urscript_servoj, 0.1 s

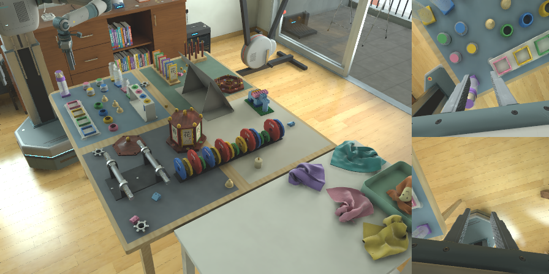R joints 86 50 -88 116 -93 90 95, 540 -256 1017, 0 -1 -100, -49 -87 0, 48. L joints 89 35 -92 107 89 -88 -43, 579 147 1012, -1 0 -100, 91 -42 -1, 48. Torso joints 782. Base. Camera 2578 -348 2024, -62 46 -64, 60 80 0
servoj([1.5080, 0.8802, -1.5419, 2.0308, -1.6209, 1.5742, 1.6596]) # right
rq_move(160) # right
servoj([1.5525, 0.6061, -1.6104, 1.8606, 1.5469, -1.5274, -0.7459]) # left
rq_move(159) # left
set_torso([0.782])
set_base([0.000, 0.000, 0.0000])

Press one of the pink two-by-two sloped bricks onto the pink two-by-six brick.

servoj([1.5075, 0.8802, -1.5419, 2.0285, -1.6206, 1.5736, 1.6573]) # right
servoj([1.5524, 0.6048, -1.6108, 1.8581, 1.5471, -1.5278, -0.7471]) # left
set_base([0.010, -0.032, 0.0553])
